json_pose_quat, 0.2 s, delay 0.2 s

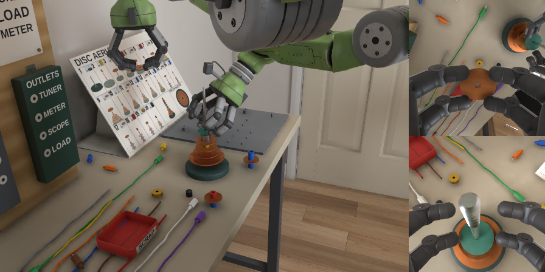R 597 -53 123, 21 67 -71, 95 -30 0, 41, tips 18 -28 131, 18 29 130, -18 28 130, -18 -28 130. L 655 56 280, 0 0 -100, -56 -83 0, 18, tips 18 18 131, 18 -15 131, -18 -14 131, -18 15 130. Base. Camera -74 488 520, 69 -57 -44, -65 -76 -4
{"right": {"position": [0.597, -0.053, 0.123], "rotation": [0.227, -0.745, -0.547, -0.308], "gripper": 0.041, "thumb": [0.018, -0.028, 0.131], "index": [0.018, 0.029, 0.130], "middle": [-0.018, 0.028, 0.130], "ring": [-0.018, -0.028, 0.130]}, "left": {"position": [0.655, 0.056, 0.280], "rotation": [0.002, 0.956, -0.295, 0.000], "gripper": 0.018, "thumb": [0.018, 0.018, 0.131], "index": [0.018, -0.015, 0.131], "middle": [-0.018, -0.014, 0.131], "ring": [-0.018, 0.015, 0.130]}, "base": [0.000, 0.000, 0.000]}

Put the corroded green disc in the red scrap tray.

{"right": {"position": [0.596, -0.052, 0.124], "rotation": [0.227, -0.744, -0.547, -0.308], "gripper": 0.029, "thumb": [0.018, -0.022, 0.131], "index": [0.018, 0.021, 0.130], "middle": [-0.018, 0.021, 0.130], "ring": [-0.018, -0.021, 0.130]}, "left": {"gripper": 0.003, "thumb": [0.018, 0.015, 0.129], "index": [0.018, -0.009, 0.129], "middle": [-0.018, -0.009, 0.128], "ring": [-0.018, 0.010, 0.128]}}
